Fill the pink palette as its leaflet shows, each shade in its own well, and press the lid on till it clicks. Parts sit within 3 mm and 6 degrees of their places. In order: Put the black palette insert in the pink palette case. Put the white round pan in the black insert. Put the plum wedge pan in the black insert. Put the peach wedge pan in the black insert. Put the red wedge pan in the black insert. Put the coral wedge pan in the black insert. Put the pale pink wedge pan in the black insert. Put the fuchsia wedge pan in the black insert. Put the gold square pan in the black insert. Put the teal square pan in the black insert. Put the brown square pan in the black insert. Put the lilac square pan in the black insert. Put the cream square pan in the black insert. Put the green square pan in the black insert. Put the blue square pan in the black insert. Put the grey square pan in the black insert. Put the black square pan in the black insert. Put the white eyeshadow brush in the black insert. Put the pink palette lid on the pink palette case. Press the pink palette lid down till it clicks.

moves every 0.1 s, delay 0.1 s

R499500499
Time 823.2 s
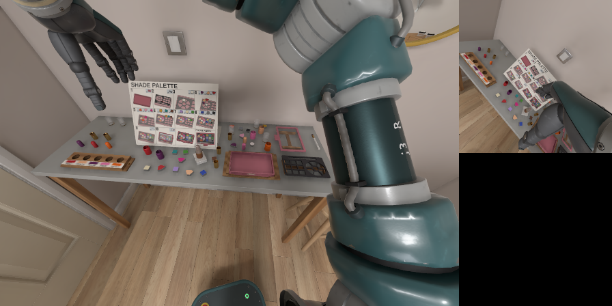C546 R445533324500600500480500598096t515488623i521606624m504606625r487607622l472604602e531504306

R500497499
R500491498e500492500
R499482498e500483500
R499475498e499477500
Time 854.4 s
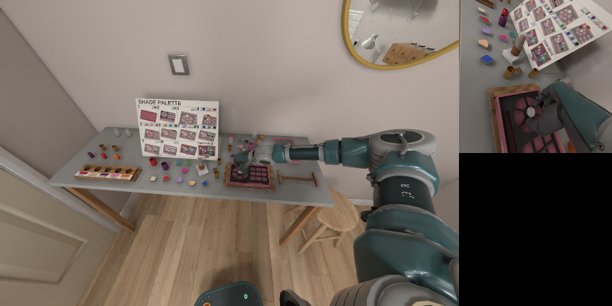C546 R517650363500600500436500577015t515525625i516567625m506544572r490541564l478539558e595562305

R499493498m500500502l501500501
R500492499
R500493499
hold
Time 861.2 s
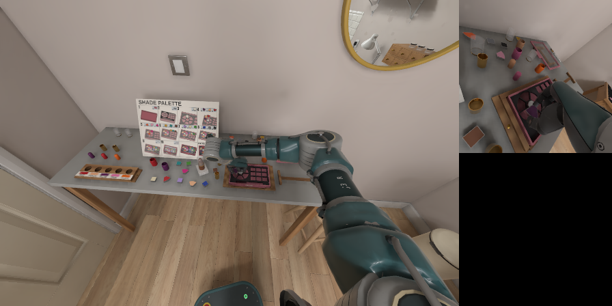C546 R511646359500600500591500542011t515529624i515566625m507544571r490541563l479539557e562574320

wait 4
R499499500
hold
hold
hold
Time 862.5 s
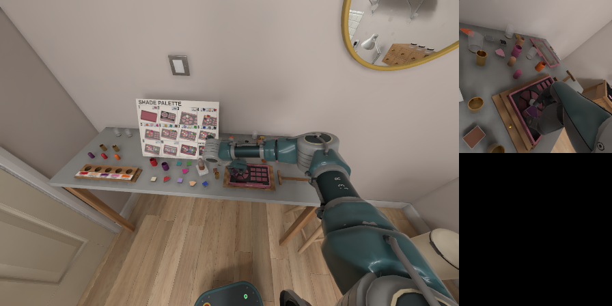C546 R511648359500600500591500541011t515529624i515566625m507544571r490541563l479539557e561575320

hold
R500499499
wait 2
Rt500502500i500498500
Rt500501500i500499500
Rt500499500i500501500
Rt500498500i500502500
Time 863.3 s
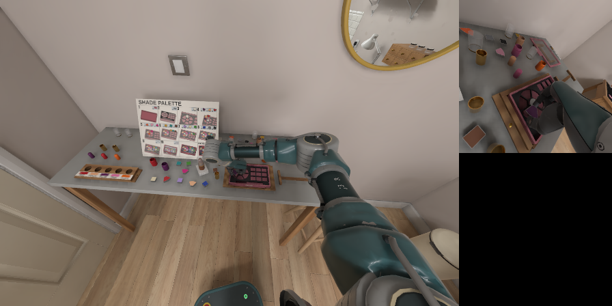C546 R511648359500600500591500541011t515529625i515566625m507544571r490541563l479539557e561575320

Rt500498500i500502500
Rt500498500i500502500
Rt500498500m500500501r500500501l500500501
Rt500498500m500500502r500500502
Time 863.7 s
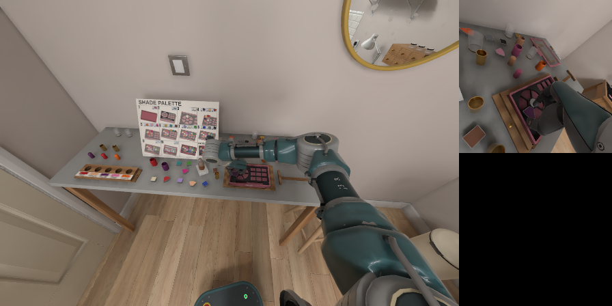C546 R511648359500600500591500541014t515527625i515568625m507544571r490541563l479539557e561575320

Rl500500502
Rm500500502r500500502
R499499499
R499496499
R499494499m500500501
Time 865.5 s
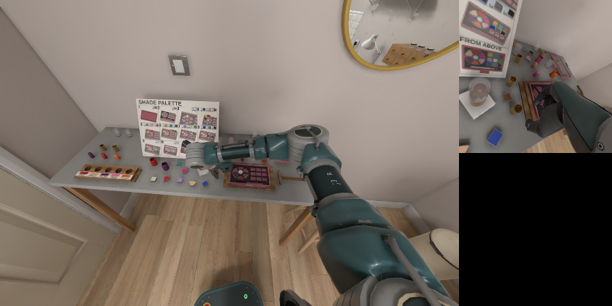C546 R491640352500600500568500573021t515522625i515572625m507544574r490541566l479539559e553571322

R449500493500468500500
R453503496501472500500
R460510498501478501500e480504499
R469518498500483501500e483505499
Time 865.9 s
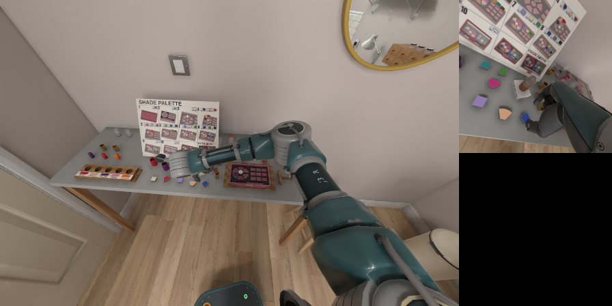C546 R468641349501600500526500597021t515521625i515572625m507544574r490541566l479539559e541570323

R481521499500489501500e489509498
R491520500500494501500e495510498
R497513499e499508498
hold
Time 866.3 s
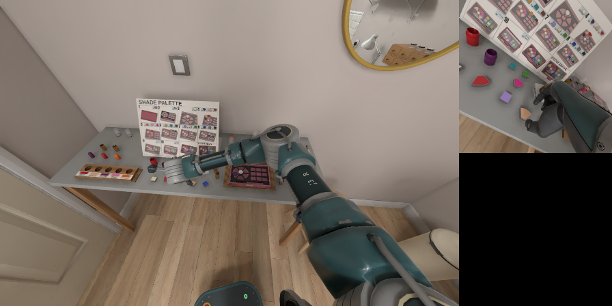C546 R461649349500600500512500599021t515521625i515572625m507544574r490541566l479539559e537573322

hold
hold
R499501499
R499502499500499500500
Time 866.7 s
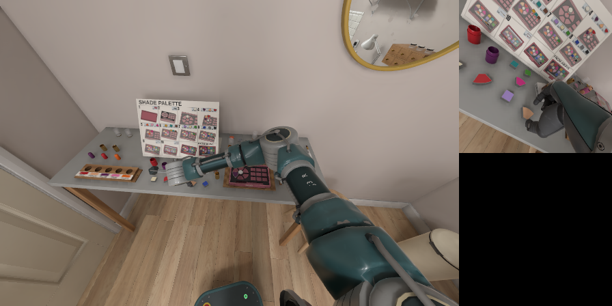C546 R461650349500600500512500599021t515521625i515572625m507544574r490541566l479539559e537573322

R498504498
R498504498
R498505498501500500500
R499505499
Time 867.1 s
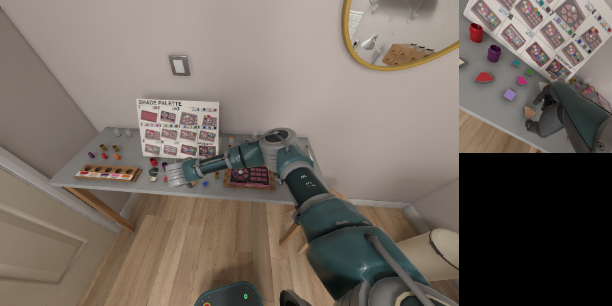C546 R461651349500600500511500599021t515521625i515572625m507544574r490541566l479539559e537574322

R499505499
R499504499
R499505499
R499505498
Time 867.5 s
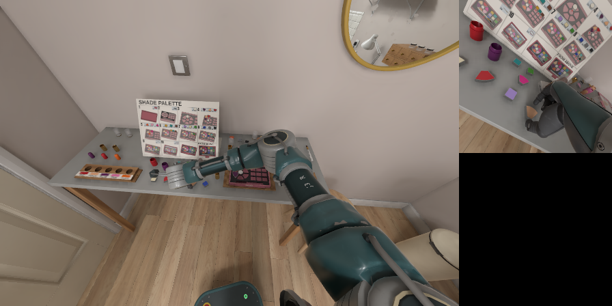C546 R461654349500600500511500599021t515521625i515572625m507544574r490541566l479539559e537575322

R499505498
R500504499
R500504499
R500499499i500501500
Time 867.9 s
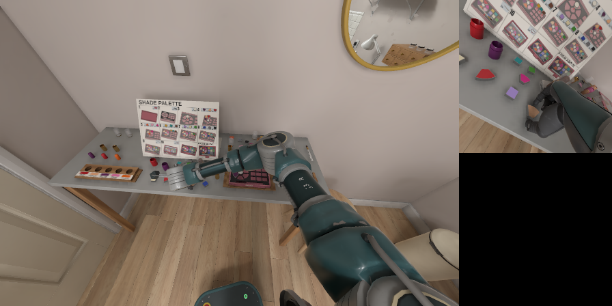C546 R460655349500600501511499599022t515521625i515571625m507544574r490541566l479539559e536577322

hold
hold
R499500499
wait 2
R499499498t500506500i500495500
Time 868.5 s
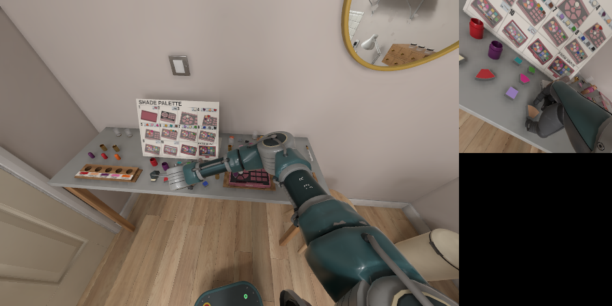C546 R461655349500600500511500599022t515521625i515572625m507544574r490541566l479539559e536577322

hold
Ri500495500
Rt500505500i500495500
Rt500504500i500495500
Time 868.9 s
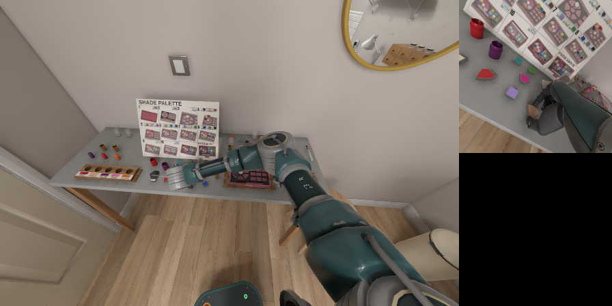C546 R460655349500600500511500599014t515527625i515568625m507544574r490541566l479539559e536577322

Rt500504500i500495500
Rt500502499i500497499
Rm500500498r500500499l500500499
Rt500503499m500500497r500500498l500500498
Rr500500497
R500498499
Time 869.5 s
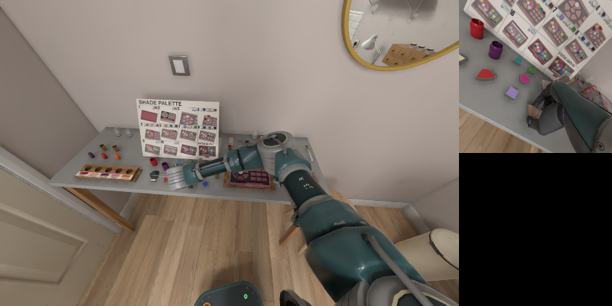C546 R460655349500600500511500599011t515528624i515565625m507544572r490541564l478539558e536577322

R502486498500498500500
R506472499500495500500
R519467500500489500500
R533471500500482499500e549474503
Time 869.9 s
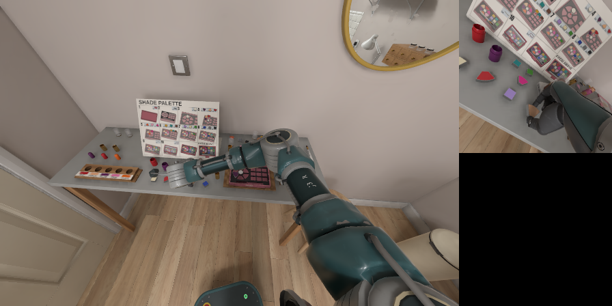C546 R462649348500600500508500600011t515528624i515565625m507544571r491541563l478539557e539574322

R546482502500475499500e564473498
R553492505500470500500e574479489
R556498511500466500500e576483481
R554499516500465500500e565479478
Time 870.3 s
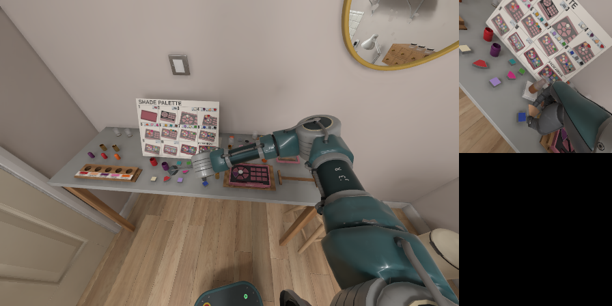C546 R481642350500600500470500595011t515528624i515565625m507544571r491541563l478539557e571562319

R550501522500466500500e551476479
R546501525500469500500
R540502526500475501500
R534503523501480501500e513491492
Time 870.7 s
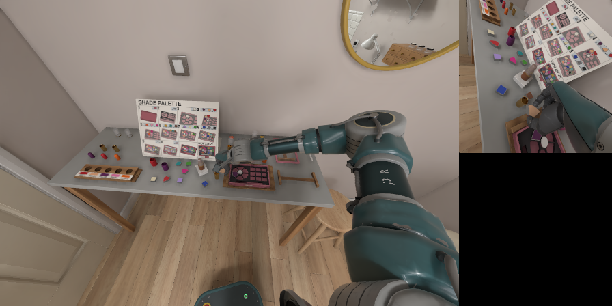C546 R499642358501600500434501575011t515528624i515565625m507544571r491541563l478539557e584555313

R525508518501486500500e510506494
R517512511501491500500e508516497
R508510505501495500500e503515498
hold
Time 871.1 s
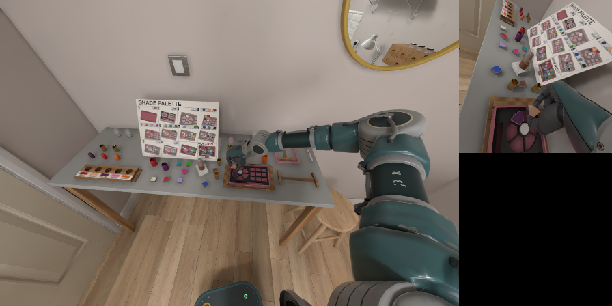C546 R511646366500600500419500558011t515528624i515565625m507544571r491541563l478539557e588556310

R499500498
hold
R499500498
R499502498
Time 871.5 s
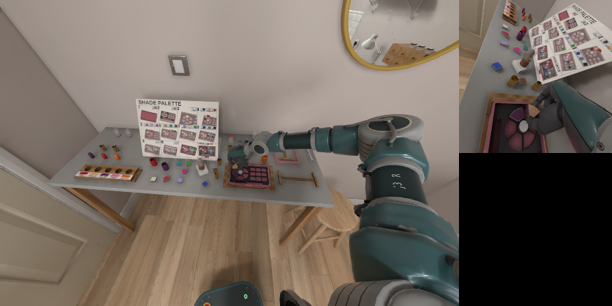C546 R511646366500600501418500558011t515528624i515565625m507544571r491541563l478539557e589556310

R500504498
R500505498
R500505498500501500500
hold
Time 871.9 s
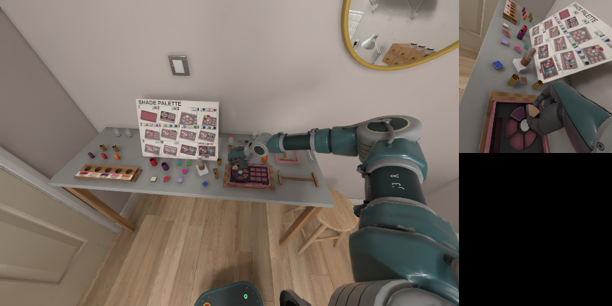C546 R512648366500600501418500558011t515528624i515565625m507544571r491541563l478539557e588557310

R499501498
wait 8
R499499499
hold
hold
hold
Rt500501500i500499500
Rt500501500i500499500
Rt500499500i500501500
Rt500498500i500502500
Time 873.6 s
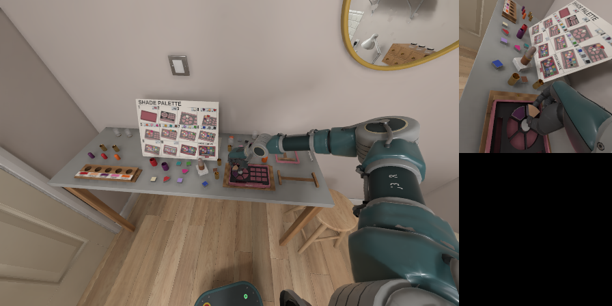C546 R512649366500600500419500558012t515528625i515566625m507544571r491541563l478539557e588558310

Rt500497500i500503500
hold
Rt500498500m500500501r500500501l500500501
Rm500500502r500500502
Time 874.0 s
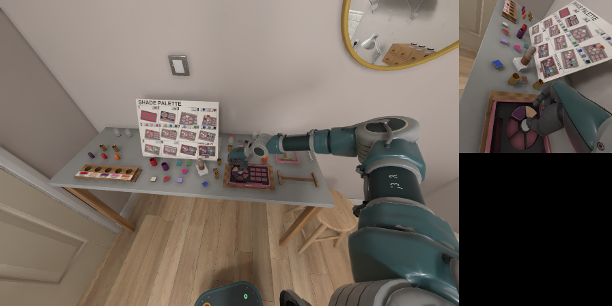C546 R512649366500600500419500558016t515525625i515568625m507544571r491541563l478539557e588558310

R500498498l500500502
R500496498m499500502r500500502
R499493499
R499492499
R499493499
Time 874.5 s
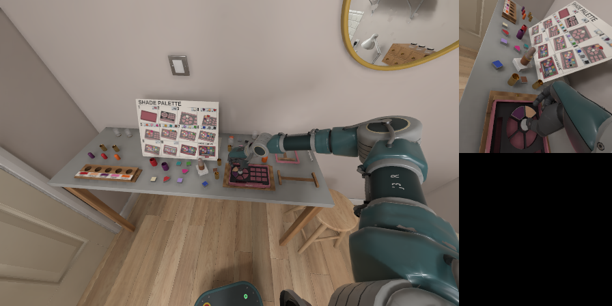C546 R512648366500600500419500558017t515525625i515569626m506543574r491540565l478539559e589557310

R499496498l501500500
hold
hold
hold
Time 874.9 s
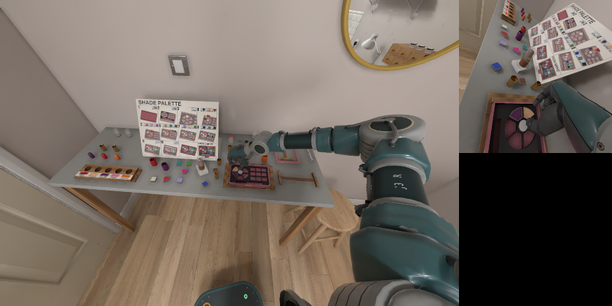C546 R512646366500600501419500558017t515525625i515569626m506543574r491540566l479539559e589556310

R491493492t500497500i500503500
R480487484500501500500
R465486475500502500500
R455490468500503499500
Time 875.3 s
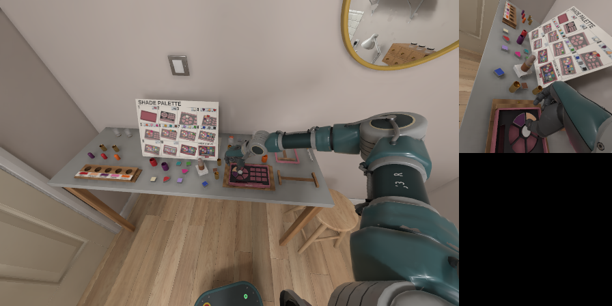C546 R507643362500600501419500559020t515522625i515572626m506544574r491540566l479539559e588555310

R449495463499504499500
R445498462499505500500
R442500465500505500500e464515517
R439500470500506500500e455515518
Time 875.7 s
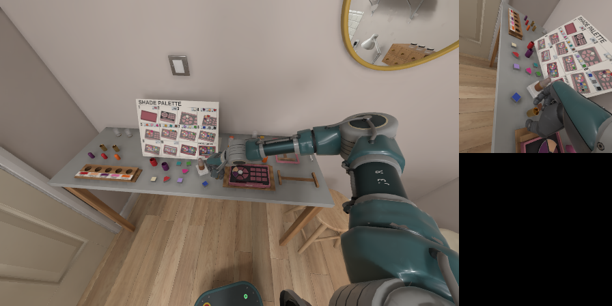C546 R483641347501600500424501564021t515522625i515572626m506544574r491540566l479539559e576560317

R436499480500506500500e445512518
R435500490500506500500e440512515
R435500503500506500500e438509511
R436499513500506500500e437508506
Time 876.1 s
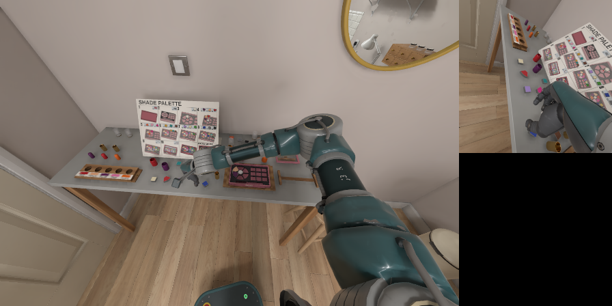C546 R457641343501600500429501571021t515522625i515572626m506544574r491540566l479539559e553564323

R440501520500505500500e439508501
R445504523501504501500e442508497
R455510522501503501500
R465515518501502500500
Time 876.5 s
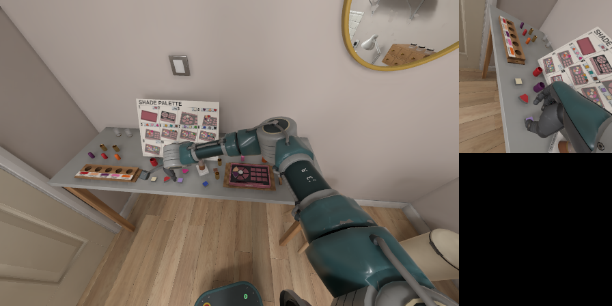C546 R437642351501600500434501575021t515522625i515572626m506544574r491540566l479539559e535566323

R478518512501502500500
R488519507
R497513503
hold
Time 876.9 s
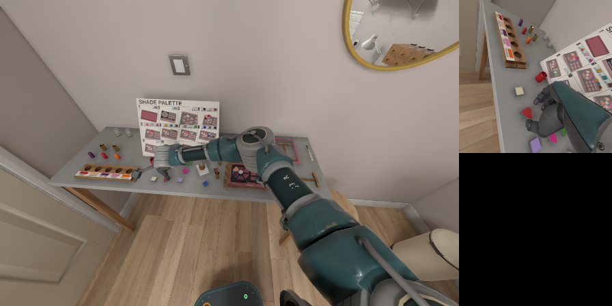C546 R428649355501600500435501576021t515522625i515572626m506544574r491540566l479539559e522572320

hold
hold
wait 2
R500500500
hold
